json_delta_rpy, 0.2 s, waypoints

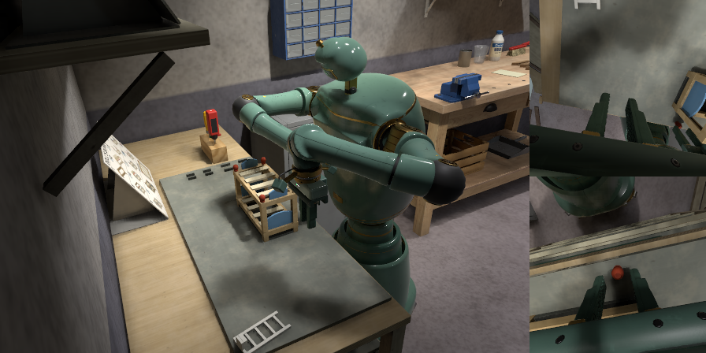R 332 75 54, 0 0 -100, 1 100 0, 35. L 462 309 199, 0 1 -100, -1 -100 -1, 24. Base. Camera 852 991 763, -33 -81 -48, -91 41 -7

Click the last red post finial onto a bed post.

{"right": {"position": {"x": -0.5, "y": -0.7, "z": -16.2}}, "left": {"position": {"x": 0.1, "y": 0.0, "z": -0.1}}, "base": {"forward": -0.1, "left": 0.0, "turn_left": 0.0}}
